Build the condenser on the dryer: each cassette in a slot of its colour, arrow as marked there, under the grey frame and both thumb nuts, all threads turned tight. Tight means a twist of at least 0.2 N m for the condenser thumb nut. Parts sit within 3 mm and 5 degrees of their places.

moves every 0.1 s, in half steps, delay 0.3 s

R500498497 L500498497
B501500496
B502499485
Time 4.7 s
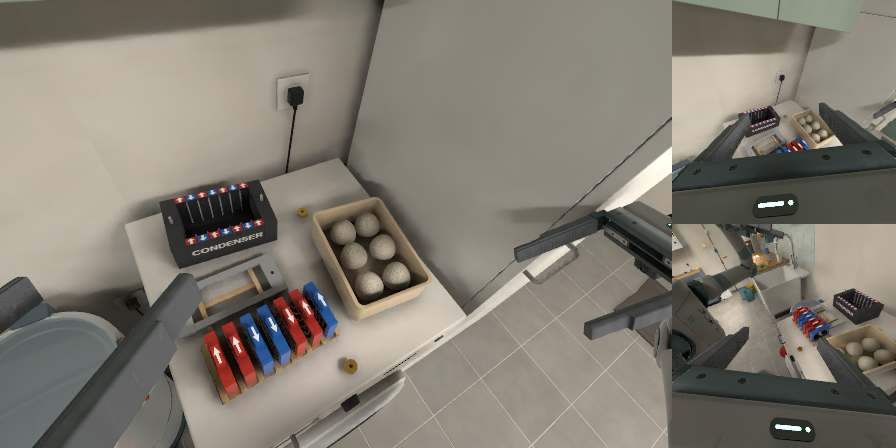C552 R583590300414544474489534593128e683631295 L465562278518536591595469493128e403603196

B504498470
B505497457
B507497445
B508496436
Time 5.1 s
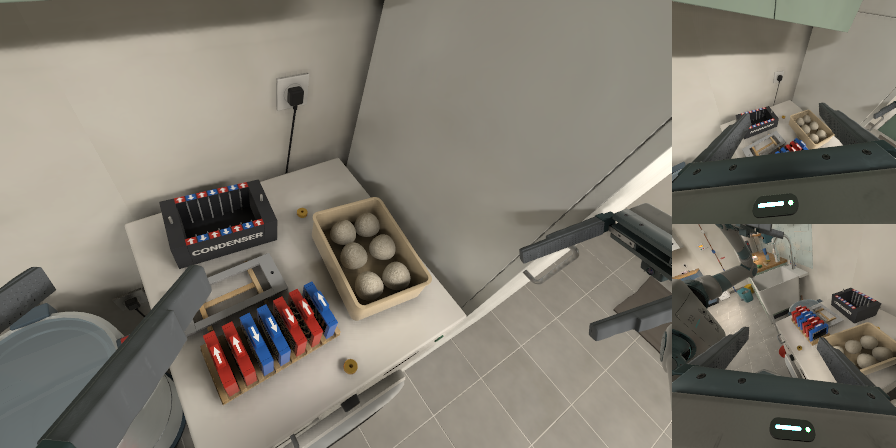C552 R586590299413544477492534594128e685631293 L467562281521536591594469490128e403603199

B509496431
B509495429
B509496429
B508496432
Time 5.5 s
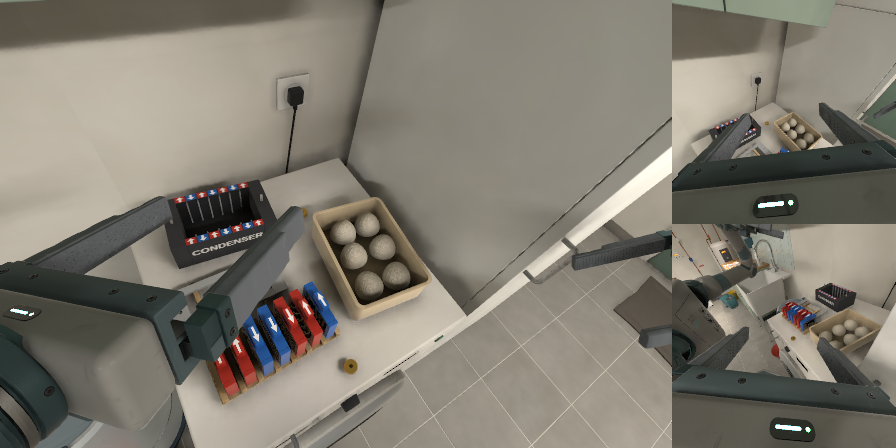C552 R609590297410544494511535593128e706631270 L489562303539536585591469472128e410603237

B507496439
B506497450
B505498463
B503499477
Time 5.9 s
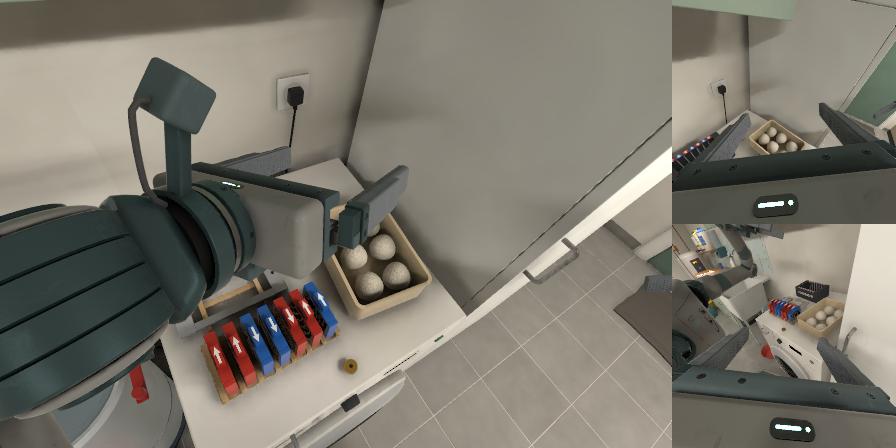C552 R631590290411544513530535589128e720631244 L515562320555536575583469454128e424602272

hold
hold
hold
hold
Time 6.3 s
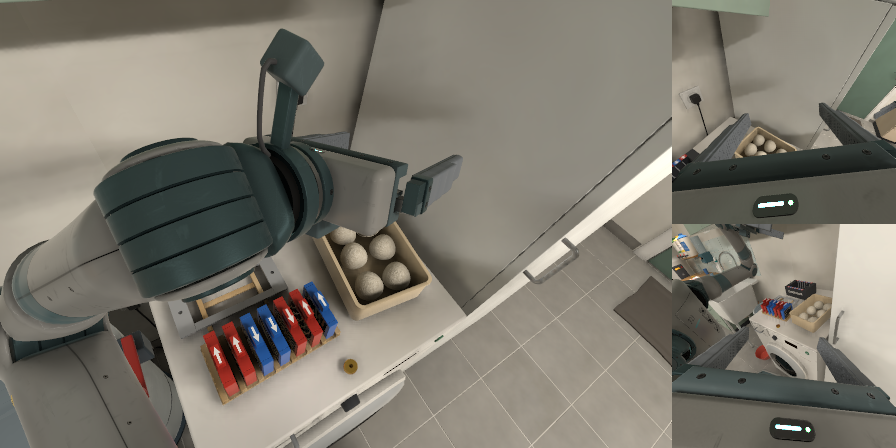C552 R639590287412543520536535587128e724631233 L526562326561536571579469448128e431602284

hold
L497502497498498499460
L491506495497494497460
L479518494489484494460
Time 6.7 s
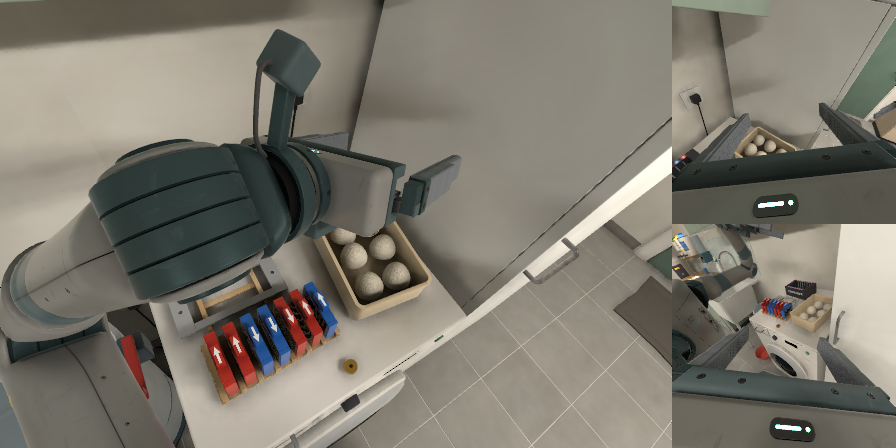C552 R639590286412544519536534587128e724631233 L525562325561536571579469448128e431602283

L469528493485474490460
L459538493479466488468
L453544495477462487500
L448546501476460485500
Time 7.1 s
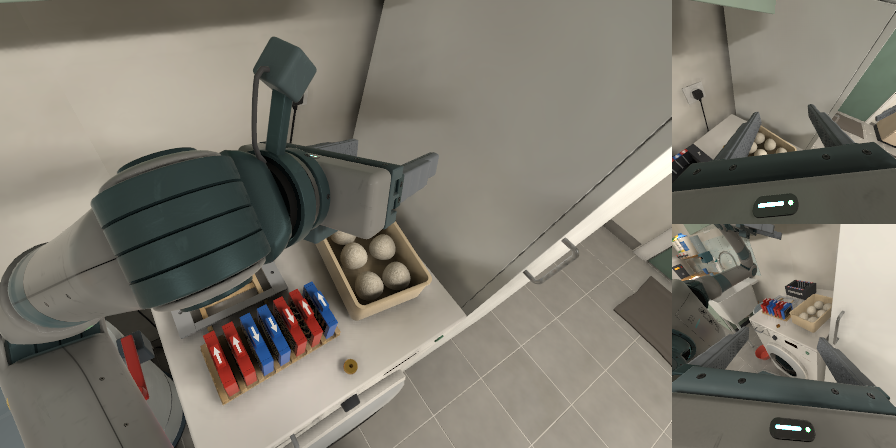C552 R639590286412544519536534587128e724631233 L523564325557538573582464455088e430602282

L444548506476460485500
L441550509474458484500e473490470
L440550510474458484500e471484466
L437548511474458484500e468484464
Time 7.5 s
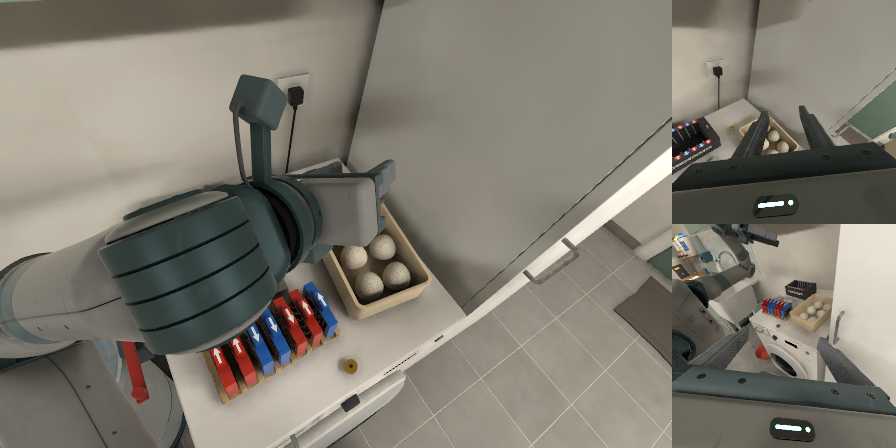C552 R639590286412544519536534587128e724631234 L517570325545543578586455475056e428602280

L437548511476460485500e467476458
L437550511476460485500e471484463
L438550509476458485500e475478467
L442548505474458484500e477478471
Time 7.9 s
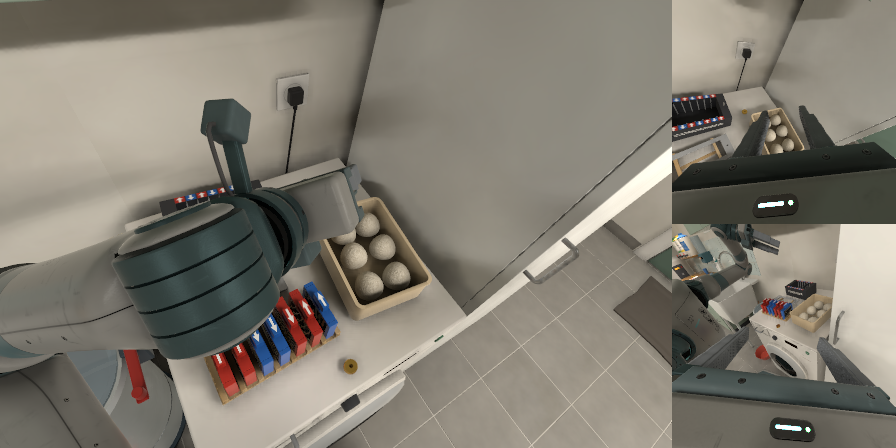C552 R639590286412544519536534587128e724631233 L507579327531551580584446502056e423600275

Re501498498 L446548500474458484500e477468468
L449550492474460484500e478468470
L452550487476460485500e481468469
L455548482476460485500e486470476
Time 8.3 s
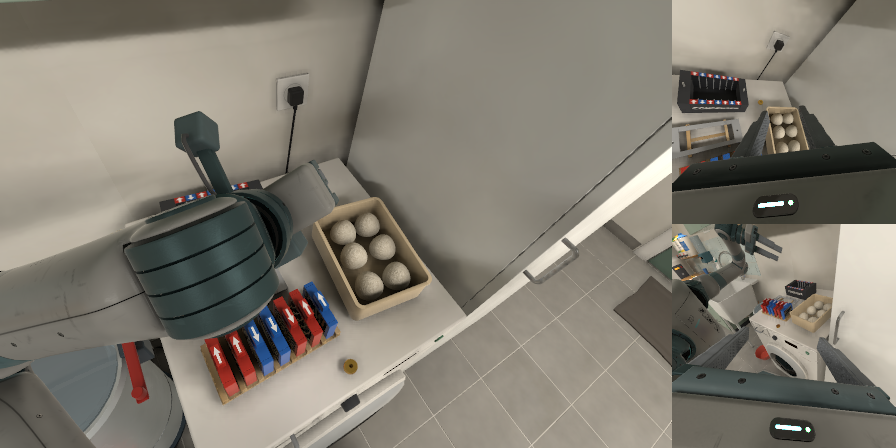C552 R639590286412544519536534587128e724631233 L498587329518560578576441528056e419597269

L458548479474458484500e486470479
L458550476474458484500e488470477
L460550473474458484500e489470478
L463548470474460484500e491474480
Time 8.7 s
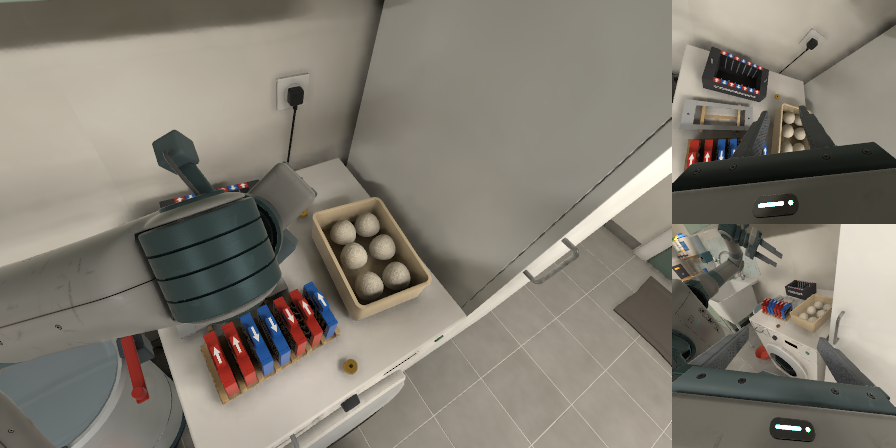C552 R639590286412544519536534587128e724631233 L490596327505571571559441555056e415590263

L465548467474460484500e493480484
L468548464474460484500e493482484
L470550460474458487500e493482487
L474550453474458487500
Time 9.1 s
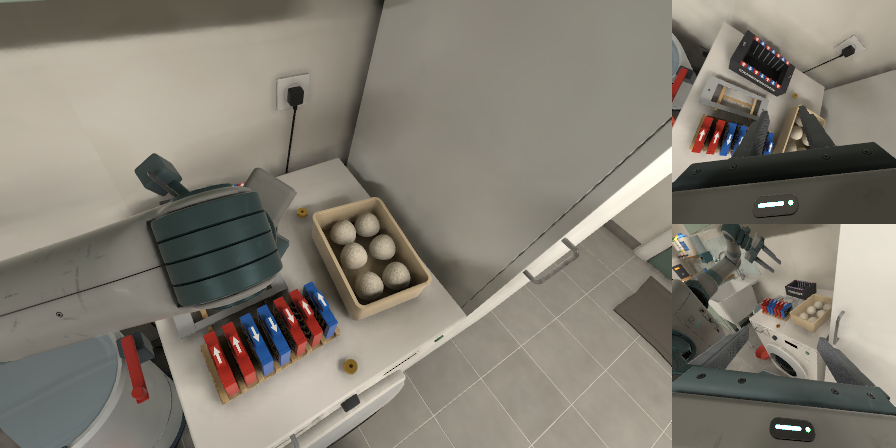C552 R639590286412544519536534587128e724630233 L484603324498579561542445572056e413587260

L478548448476460485500e494490485
L481548444474460484500e492488481
L482548439474460484500
L485548436474458484500
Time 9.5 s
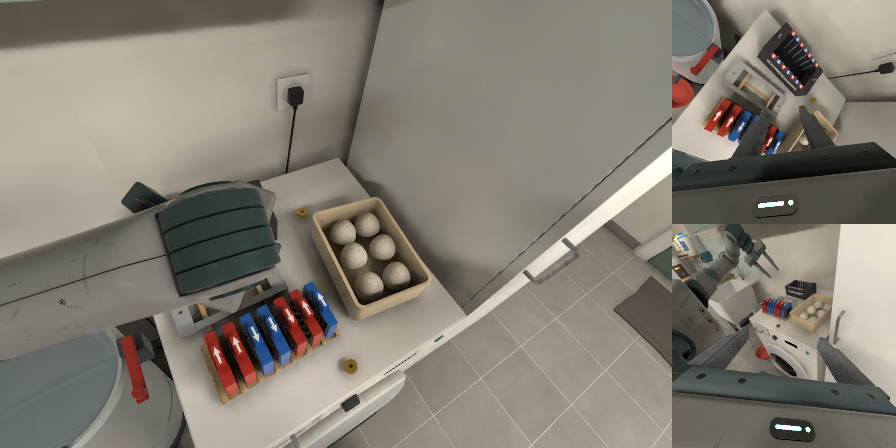C552 R639590286412544519536534587128e724631233 L480611317491587548520454586056e412584258

L488546436474458484500
L488546436474458484500
L488548436474460484500
L487548440474460484500
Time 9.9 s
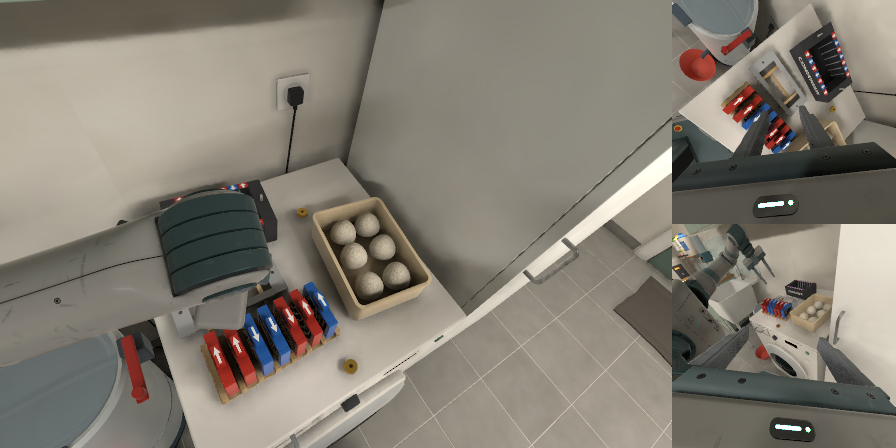C552 R639590286412544519536534587128e724631233 L477619308490594534496466594056e410583254

L484548443474460484500
L482546449474460484500
L480544455476460485500
L482540462479466488500
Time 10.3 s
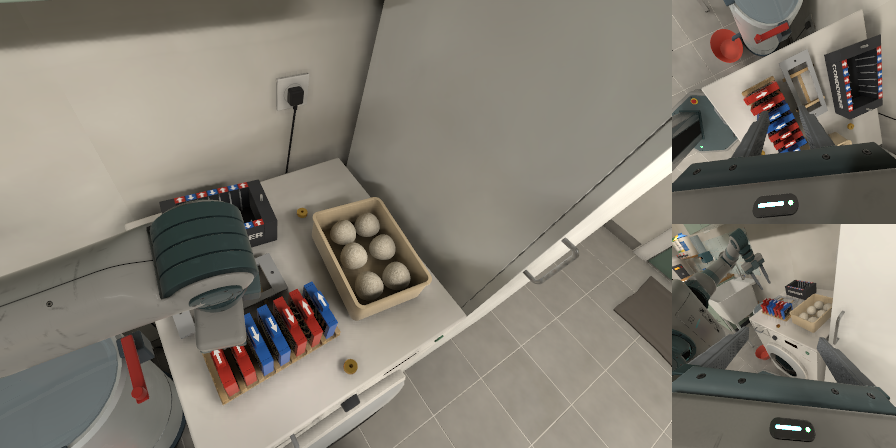C552 R639590286412544519536534587128e724630233 L475627299493598518472480594056e408586251

L484536472482472490500
L490530481488482493500
L495524491
L497518495
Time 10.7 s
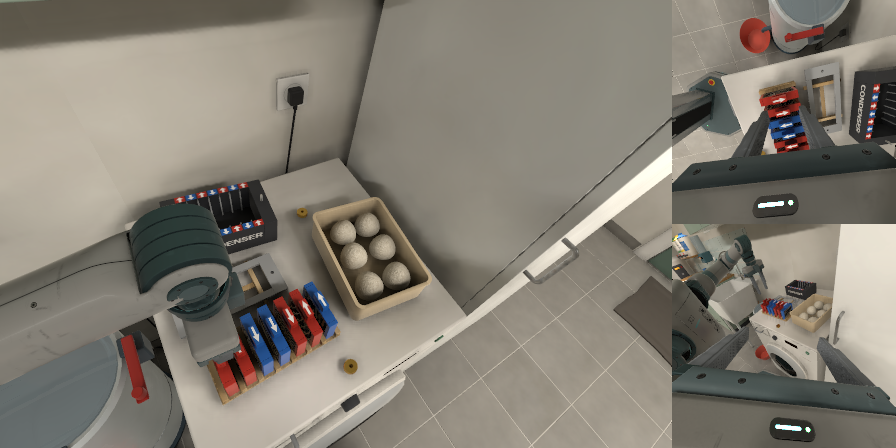C552 R639590286412544519536534587128e724630233 L472634292498600504452495588056e406589245

L500512497500498500500
hold
hold
hold
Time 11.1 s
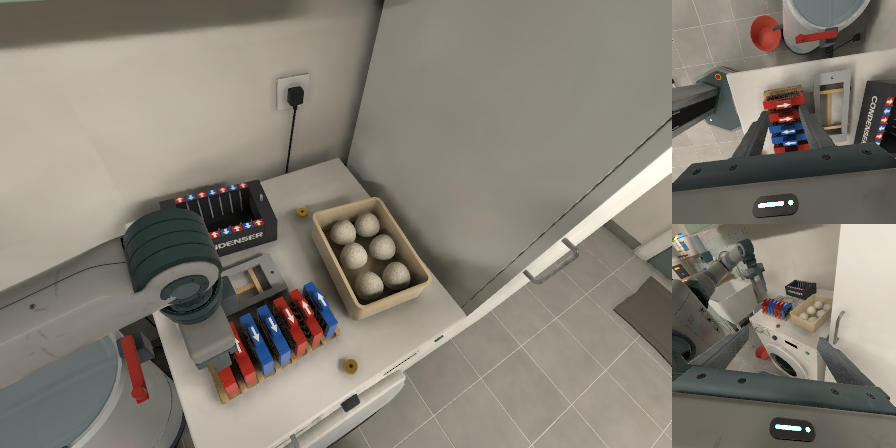C552 R639590286412544519536534587128e724630233 L471638290500600500447500585056e405591242

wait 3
L500498497
hold
hold
L497502495
L495508493500498500500
L495522493
L495536496
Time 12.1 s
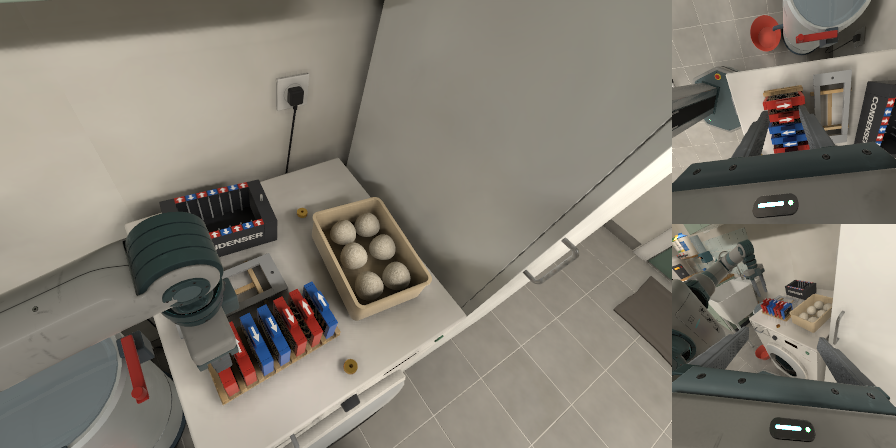C552 R639590286412544519536534587128e724630233 L472639290500600500446500584056e405591242

L497546497
L498550499
L500552497
L500550497
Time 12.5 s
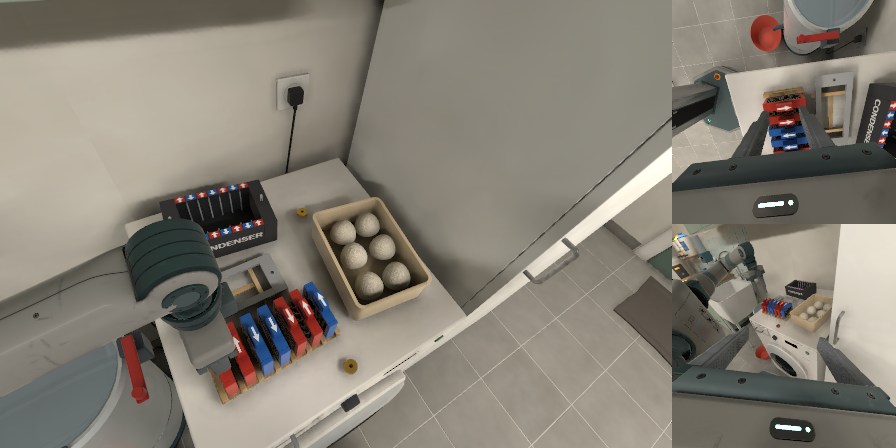C552 R639590286412544519536534587128e724630233 L471642290500600500446500584056e404592241

L500540497
L500528497
hold
hold
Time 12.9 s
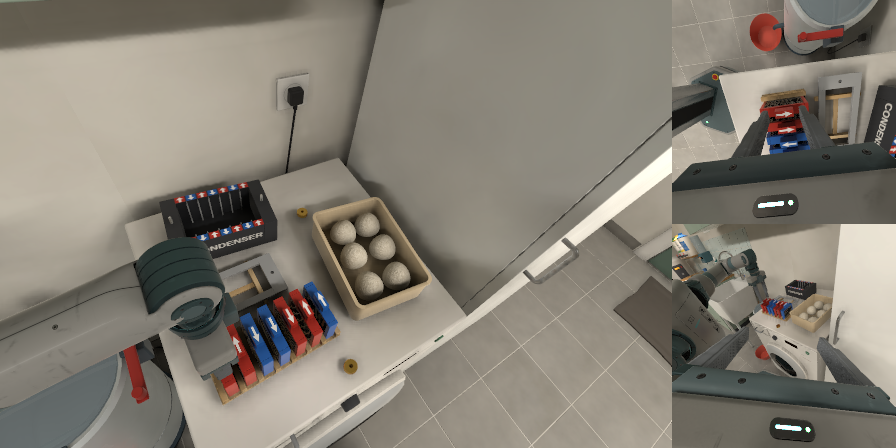C552 R639590286412544519536534587128e724630233 L471650290500600500446500584056e404595239

hold
L500500497500500500468
hold
hold
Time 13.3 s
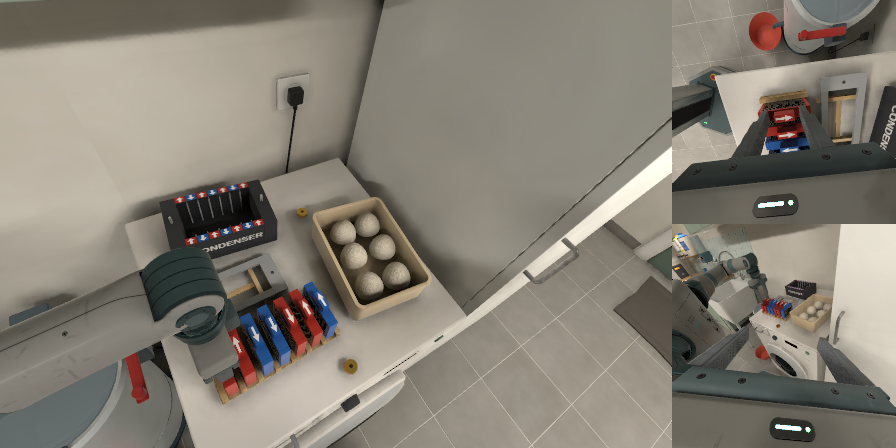C552 R639590286412544519536534587128e724630233 L471654290500600500446500584056e404596239

hold
hold
hold
L500490500
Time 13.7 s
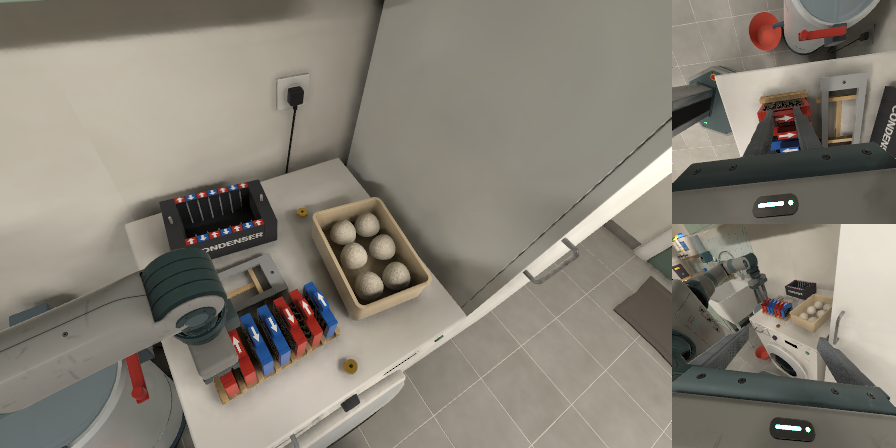C552 R639590286412544519536534587128e724630233 L471654290500600500446500584035e404596239

L501476498e501486506
L500442500
L500410497
L500384497
L499374502
L493384515
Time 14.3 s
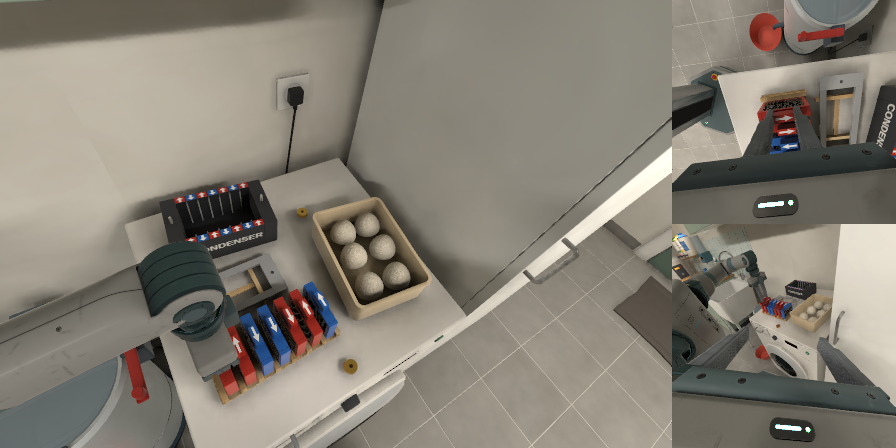C552 R639590286412544519536534587128e724630233 L471649290500600500446500584035e404594239

L482406535500502500500
L468438564502504501500
L457466591503504503500
L446486611503506503500e517496542
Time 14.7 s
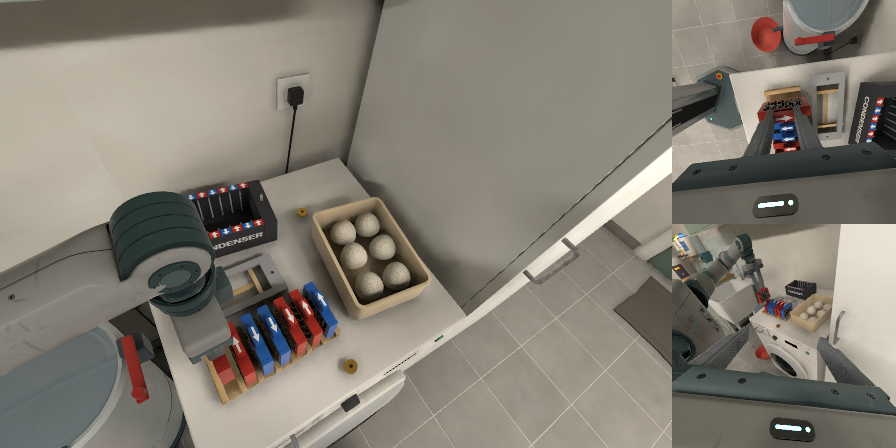C552 R639590286412544519536534587128e724631233 L470630291500600500446500584035e405589242

L443496621505506504500e520486545
L439498626505506504500e522482546
L438498627505506504500e525484551
L438498627505506504500e529492557
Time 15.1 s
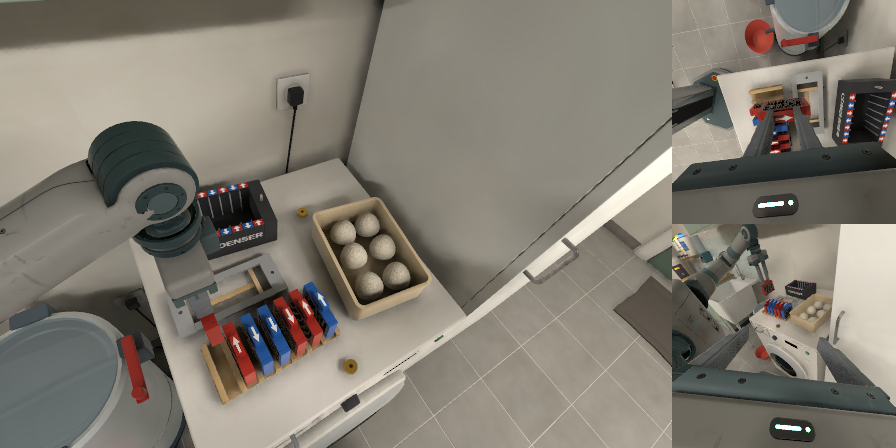C552 R639590286412544519536534587128e724631233 L464624306500600500448500585035e407587248

L438500627506506505500e532494559
L439500629506506505500e538496567
L438500627506506505500e543494571
L438500627505506504500e549488573
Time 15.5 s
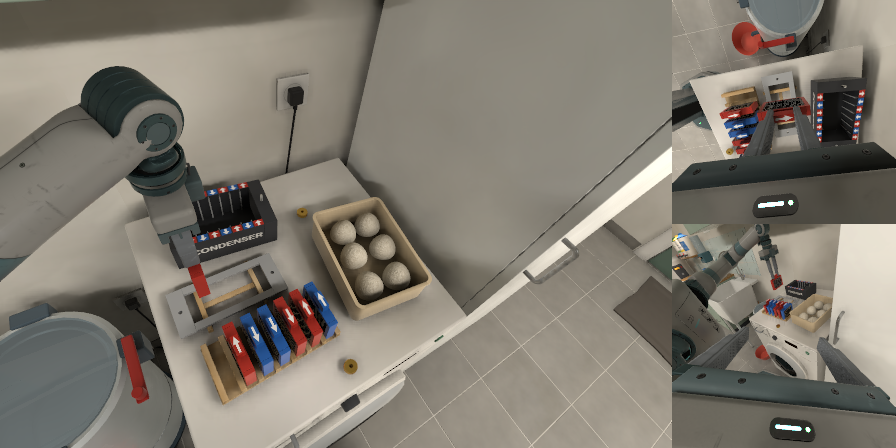C552 R639590286412544519536534587128e724631233 L454624326499600502451498587035e411585256

L440500624505506504500
L447502606
L459506585505504504500
L471512554
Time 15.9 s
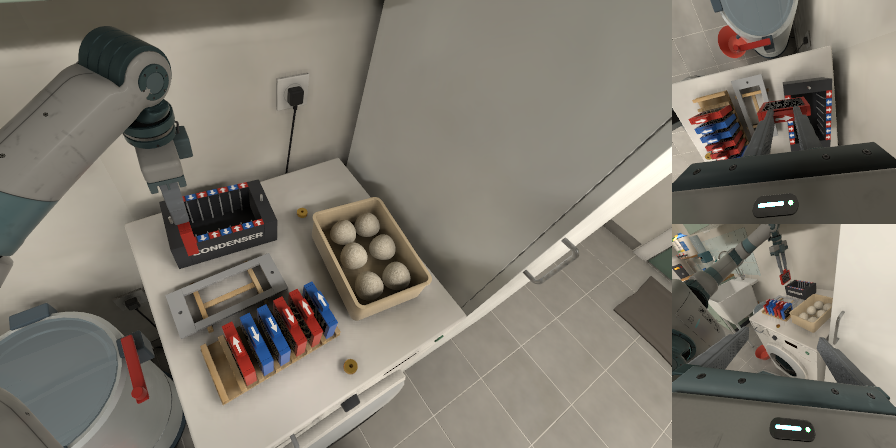C552 R639590286412544519536534587128e724631233 L444624349498600503454496589035e420583270

L484516529
L491514511
L496510502
L498504499502500501500
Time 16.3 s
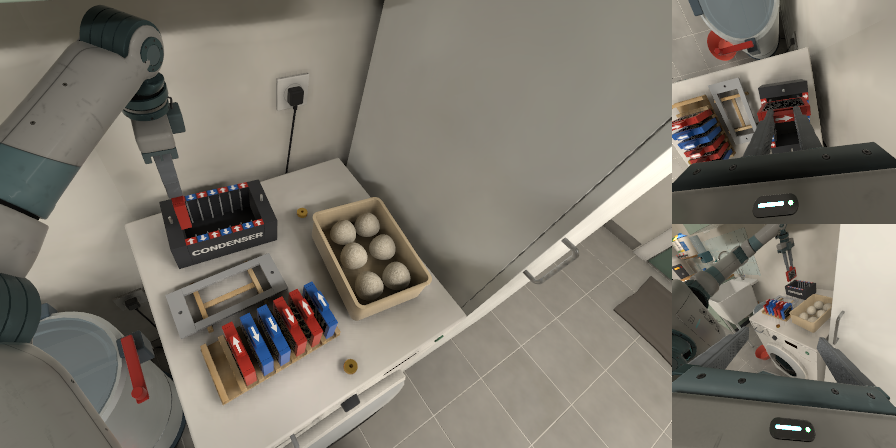C552 R639590287412544519536534587128e724631233 L439625360497600505456494590035e424582276

hold
hold
hold
L501508498
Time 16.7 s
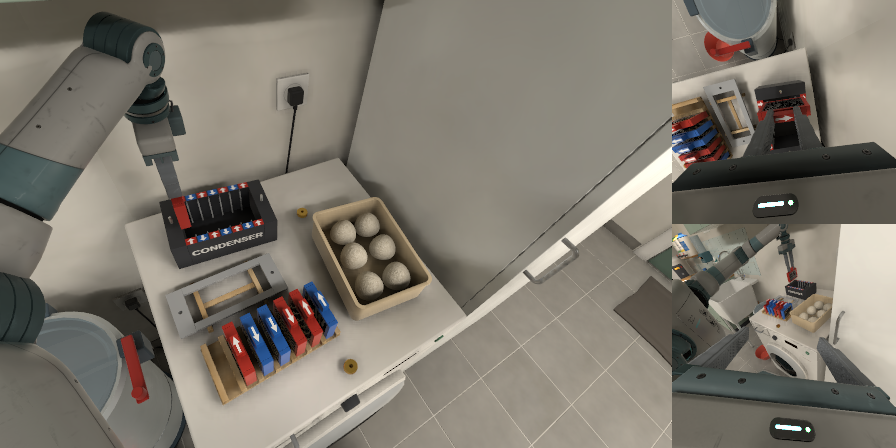C552 R639590286412544519536534587128e724631233 L438627361496600505456493590035e425583277

L503518500501502498500
L501526498
L503528497
L501526496
L502524494
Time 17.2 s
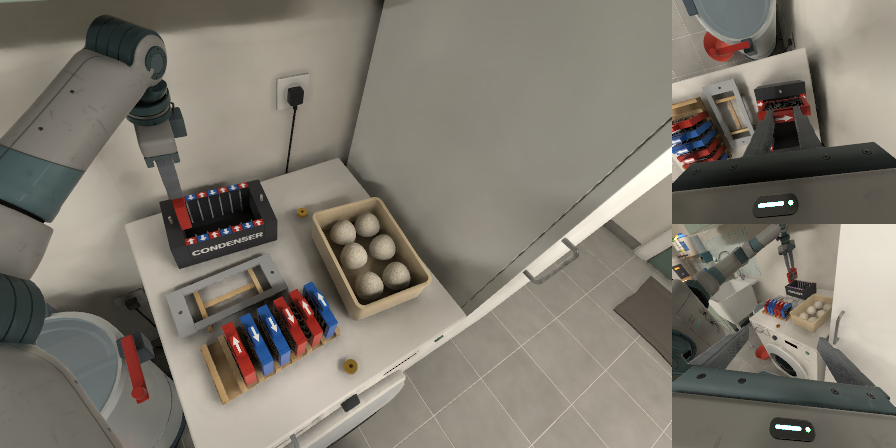C552 R639590286412544519536534587128e724631233 L438629361496600506456493590035e425584276

L503522493
L505522491
L502524494498500499500
L500526497497500497500
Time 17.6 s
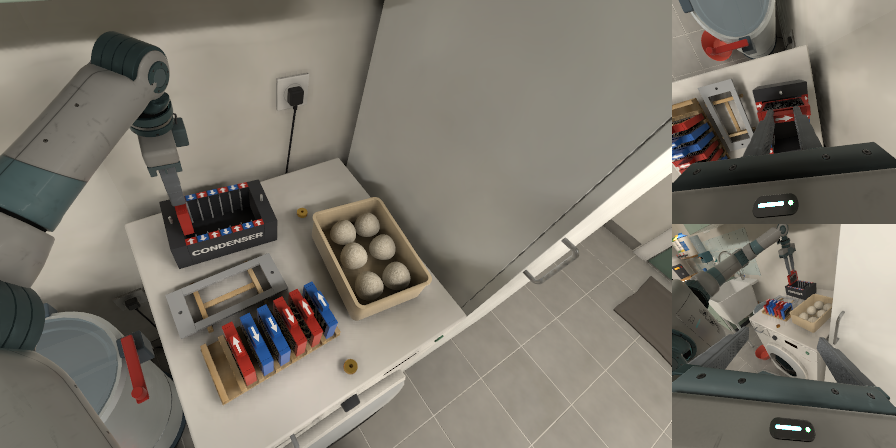C552 R639590286412544519536534587128e724631233 L439633361497600506457493590035e424586276

L497532503494500495500
L496542505491500495500
L496552505491500495500
L497558503493500497500
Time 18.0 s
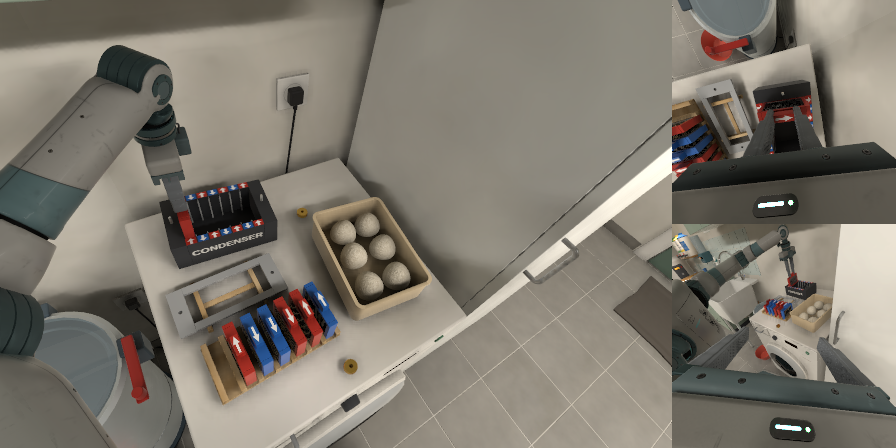C552 R639590286412544519536534587128e724631233 L439637360497600506457493590035e423588275

L499558502
L498554499e503520505
L500542497
L500530497
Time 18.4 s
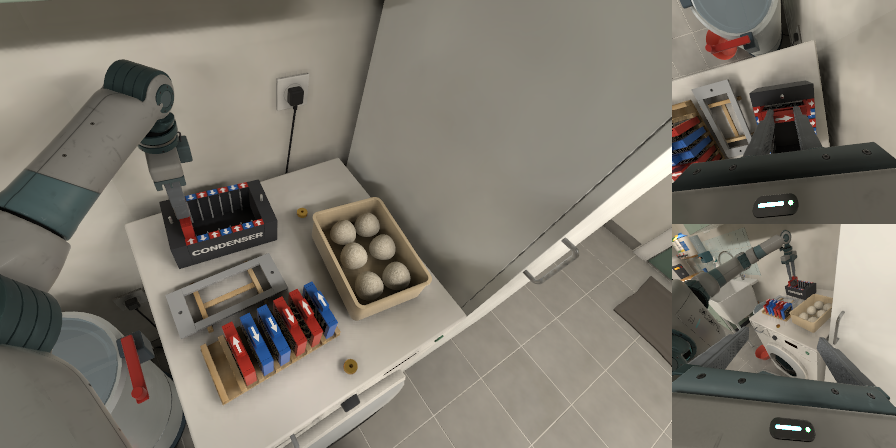C552 R639590287412544519536534587128e724631233 L438645361499600501456499590035e425591278

L500518497
L500510497502500501521
hold
hold
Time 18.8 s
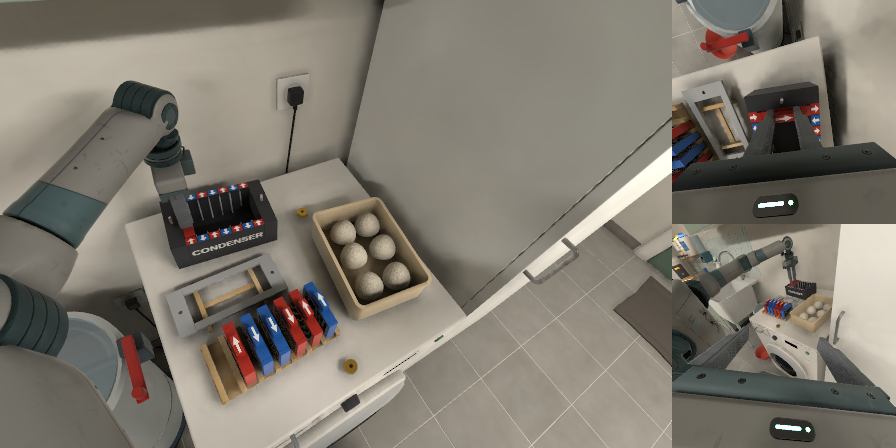C552 R639590286412544519536534587128e724631233 L438653361500600500456500590035e425595277

hold
hold
hold
L500480497
